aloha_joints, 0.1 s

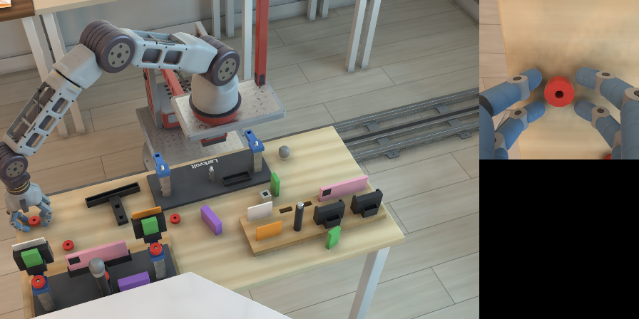R joints 66 51 73 -1 57 -157, 595 -631 16, -1 0 -100, -3 100 0, 31, tips 18 -24 147, 18 23 147, -18 23 147, -18 -23 146. Torso joints 272. Base. Camera 1684 -419 1311, -63 23 -74, 35 94 0
[1.152, 0.887, 1.265, -0.009, 0.991, -2.745, 0.25, 0.018, -0.024, 0.147, 0.018, 0.023, 0.147, -0.018, 0.023, 0.147, -0.018, -0.023, 0.146, 0.272, 0.000, 0.000, 0.000]

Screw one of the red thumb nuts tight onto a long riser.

[1.152, 0.886, 1.266, -0.010, 0.990, -2.744, 0.20, 0.018, -0.020, 0.147, 0.018, 0.019, 0.147, -0.018, 0.019, 0.147, -0.018, -0.021, 0.147, 0.272, 0.000, 0.000, 0.000]
